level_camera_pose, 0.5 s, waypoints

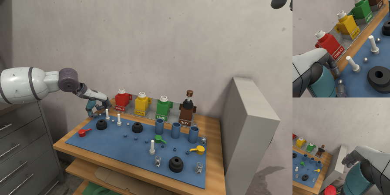R 174 -37 209, 0 100 0, 46 0 89, 119, tips 21 -14 152, 30 130 154, 6 130 155. L -236 464 713, -1 100 0, -71 0 -70, 13, tips 24 -35 133, 26 -82 135, 9 -54 93. Camera 472, 1 44 90, 100 -2 0
R544491302500600500546500589119t500500500i500500500m500500500 L441616428499600500429500430013t500500500i500500500m500500500

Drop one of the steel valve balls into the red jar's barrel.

L441617428499600500429500430007t500495500i501504500
